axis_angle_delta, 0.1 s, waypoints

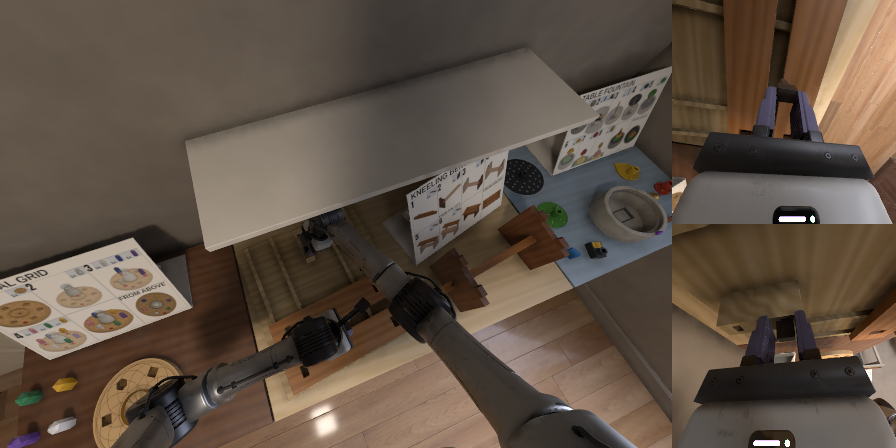R 505 52 83, -14 33 -93, -93 -37 0, 27. L 248 -23 170, 13 -34 -93, -93 -37 0, 21. Base. Head -5 66. Camera 219 -5 890, 41 -4 -91, -9 -100 0

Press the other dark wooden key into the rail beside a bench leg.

right position: -0.1 0.0 0.0; rotation: 0.91 -0.41 0.07 0.6; gripper: 0.0
left rotation: 0.85 -0.38 -0.36 0.4; gripper: 0.0
base: 0.0 0.1 0.0
head: 0.5 0.0
